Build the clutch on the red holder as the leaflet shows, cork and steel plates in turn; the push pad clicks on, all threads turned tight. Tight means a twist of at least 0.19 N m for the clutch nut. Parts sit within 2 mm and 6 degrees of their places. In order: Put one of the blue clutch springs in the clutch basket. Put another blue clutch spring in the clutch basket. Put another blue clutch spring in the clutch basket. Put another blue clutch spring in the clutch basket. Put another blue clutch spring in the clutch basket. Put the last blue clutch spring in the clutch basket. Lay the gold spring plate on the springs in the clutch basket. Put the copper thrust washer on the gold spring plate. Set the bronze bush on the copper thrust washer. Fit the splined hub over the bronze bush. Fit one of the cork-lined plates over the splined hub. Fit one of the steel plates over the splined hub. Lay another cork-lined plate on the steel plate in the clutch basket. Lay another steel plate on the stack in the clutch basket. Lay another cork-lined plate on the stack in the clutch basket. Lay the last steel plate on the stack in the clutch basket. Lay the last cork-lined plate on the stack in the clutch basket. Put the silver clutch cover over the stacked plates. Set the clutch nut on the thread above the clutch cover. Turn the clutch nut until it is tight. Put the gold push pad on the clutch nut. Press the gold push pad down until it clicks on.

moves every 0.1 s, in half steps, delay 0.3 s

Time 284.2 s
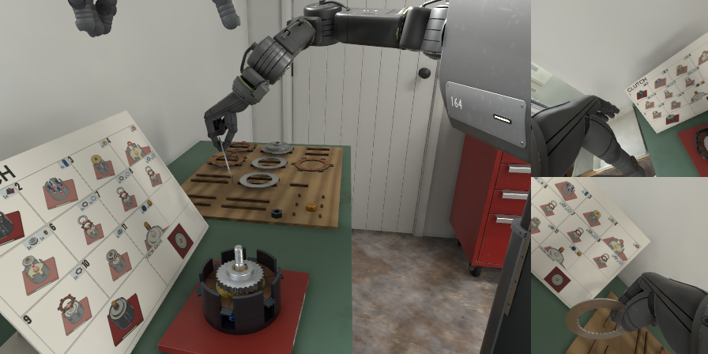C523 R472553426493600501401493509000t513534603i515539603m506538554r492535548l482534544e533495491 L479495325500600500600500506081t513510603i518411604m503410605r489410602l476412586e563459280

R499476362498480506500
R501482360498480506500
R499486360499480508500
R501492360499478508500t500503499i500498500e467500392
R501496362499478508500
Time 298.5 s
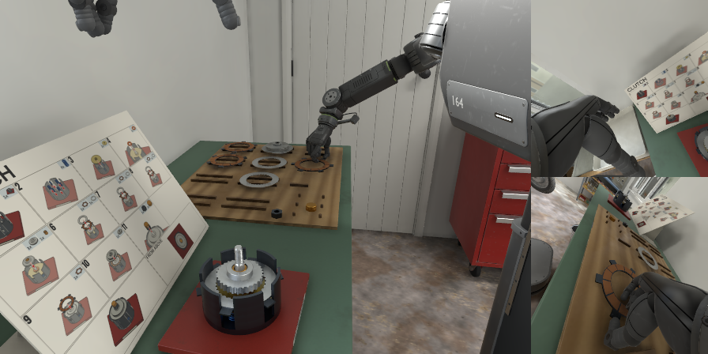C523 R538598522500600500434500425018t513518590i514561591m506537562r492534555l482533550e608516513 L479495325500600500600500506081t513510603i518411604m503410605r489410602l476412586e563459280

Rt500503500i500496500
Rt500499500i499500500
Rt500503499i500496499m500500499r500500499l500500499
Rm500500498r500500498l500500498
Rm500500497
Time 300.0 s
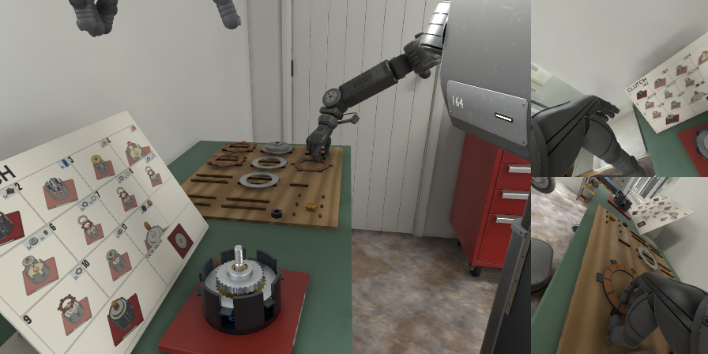C523 R538598522500600500434500425013t514521590i515557591m506537559r492535552l483533547e608516513 L479495325500600500600500506081t513510603i518411604m503410605r489410602l476412586e563459280

R502456498
R502458498t500505498i501493497m500500499l500501499
R502468498
R502480498t501506498i501493497m500500498r500500499
Rt501505499i501496499r500500498l500500499
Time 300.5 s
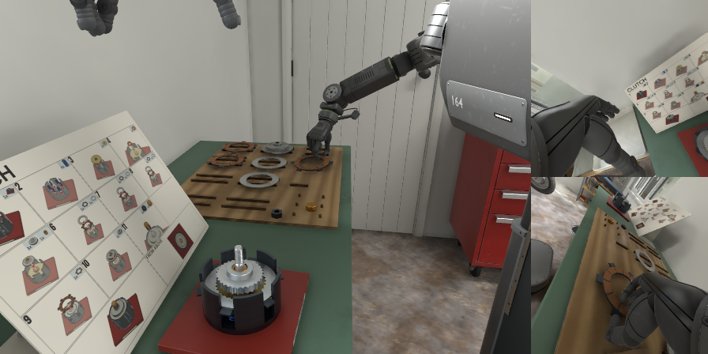C523 R539595522500600500434500425013t514521590i515557592m506537559r492535552l483533547e610515513 L479495325500600500600500506081t513510603i518411604m503410605r489410602l476412586e563459280

Rt500498502i499501503m500500505r500499504l500499504
Rt500501502i500499503
Ri500498502
Rt500503500i500496500
Rt500504500i500495500
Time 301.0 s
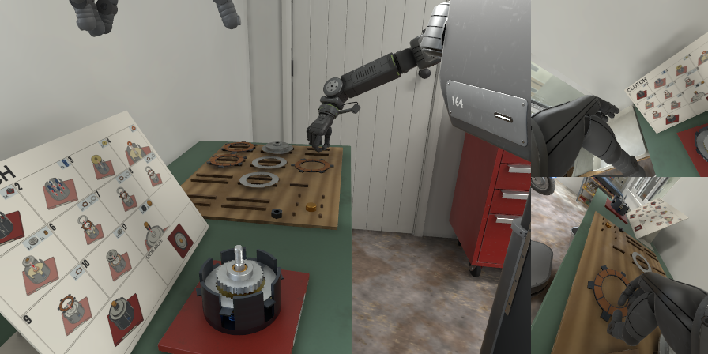C523 R539590522500600500434500425002t515528588i516549589m506537557r492535550l482534546e612514512 L479495325500600500600500506081t513510603i518411604m503410605r489410602l476412586e563459280

Rt500505500i501495500
hold
Rt500504500
Rt500504500
Rt500504500
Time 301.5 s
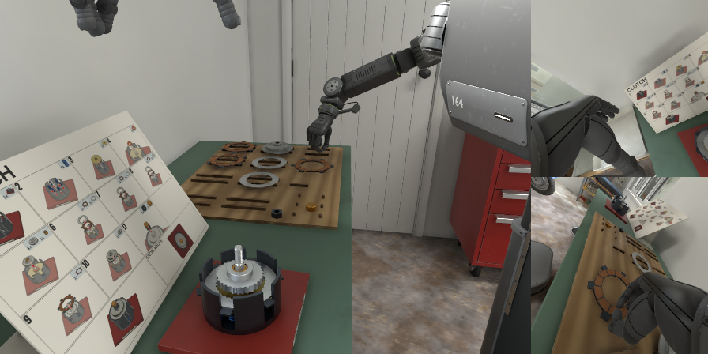C523 R539590522500600500434500425000t515531590i516544592m506537562r492534555l482533550e612514512 L479495325500600500600500506081t513510603i518411604m503410605r489410602l476412586e563459280

Rt500502498i500496498m500500499l500500499
Rm500500498r500500498l500500498
Rm500500497
Rm500500497r500500498l500500498
Rt501503499r500500498
Rt500502499i500499499
Rt500495501i499507500m500500501r499500500l501500500
R502500498t499486501i498517501m500499503r500500502l500500501
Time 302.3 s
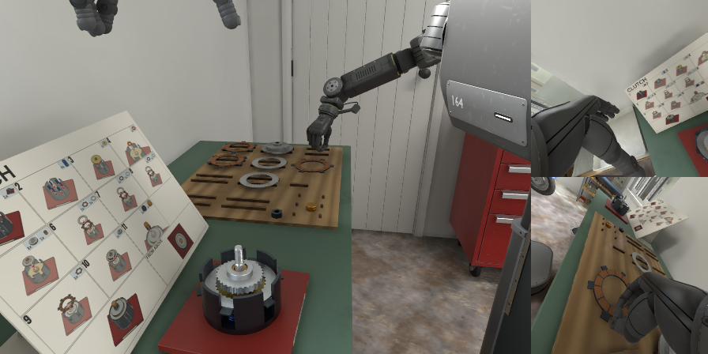C523 R539590522500600500434500425000t514533590i516542592m506537559r492534553l482533548e612514512 L479495325500600500600500506081t513510603i518411604m503410605r489410602l476412586e563459280

R502504498500498500500t499483500i497521500r500501503l500500503
R502506496t499486500m499500502r500500502l500500501
R502508496500496500500m499501501r500500502l500500501
R500508496t500497500
R500510496500496500500m500500501
R500508496
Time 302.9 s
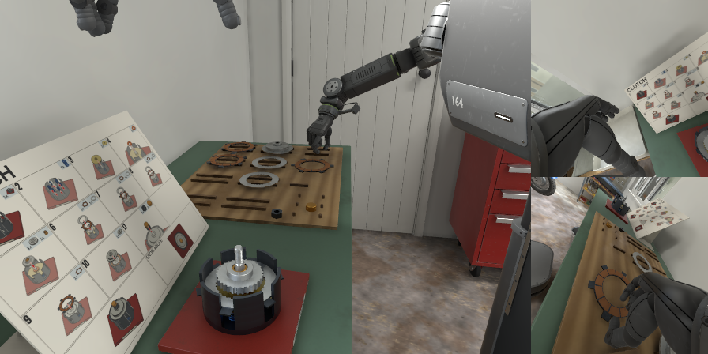C523 R539590522500600500434500425020t513517591i514562592m505536561r492534555l482533549e611514512 L479495325500600500600500506081t513510603i518411604m503410605r489410602l476412586e563459280

R500510496500496502500
R502510496
R502510496500496500500
R500510496
R500512496500496500500
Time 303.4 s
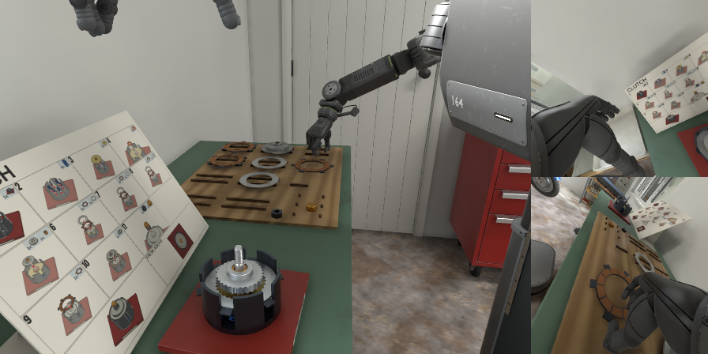C523 R538593521500600500436500423024t513514591i513565592m505536563r492534556l482533550e610514513 L479495325500600500600500506081t513510603i518411604m503410605r489410602l476412586e563459280

R500516496
R502520498
R502520498
R502518498
R502512498
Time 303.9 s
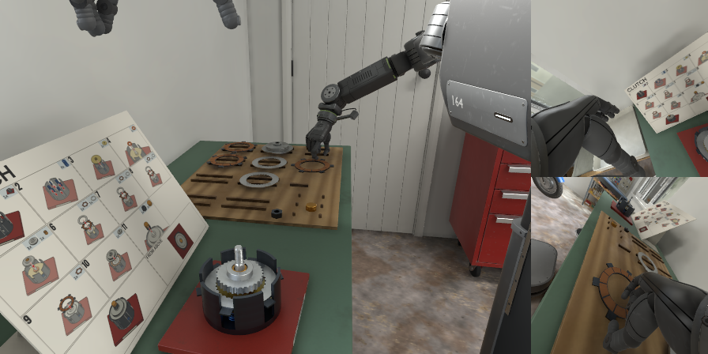C523 R538595521500600500438500422024t513514591i513565592m505536563r492534556l482533550e608515513 L479495325500600500600500506081t513510603i518411604m503410605r489410602l476412586e563459280

hold
hold
hold
Rt500501500i500499501
Rt501505500i501496501
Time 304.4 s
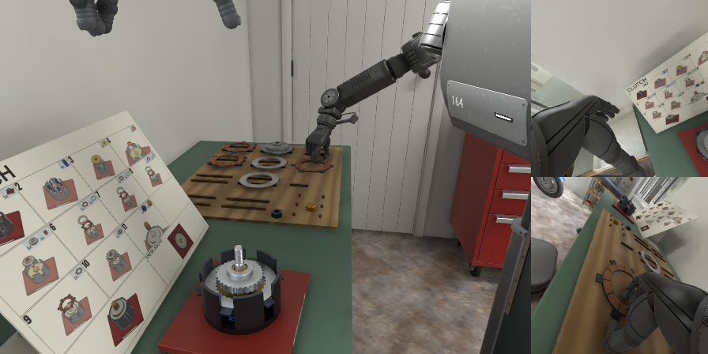C523 R538598520500600500438500421024t513514590i513564591m505536563r492534556l482533550e607516513 L479495325500600500600500506081t513510603i518411604m503410605r489410602l476412586e563459280

hold
Ri501495501
Ri500495501
hold
Rt500502500i500496501
Rt500503500i500496500
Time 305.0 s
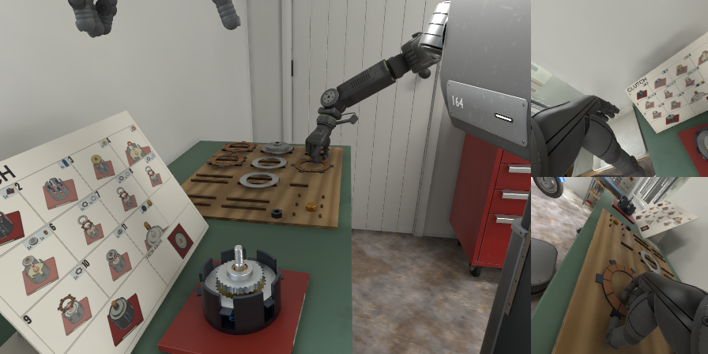C523 R538598520500600500438500421017t514519590i514561591m505536563r492534556l482533550e607516513 L479495325500600500600500506081t513510603i518411604m503410605r489410602l476412586e563459280

Ri500496500
Rt500499500i500499500
Rt500502499i500497499m500500499r500500499
Rt500503499m500500497r500500498l501500498
Rt501504499i501496499r500500497
Rm500500497
Rt500503499r500500498l500500498
Rm500500498
hold
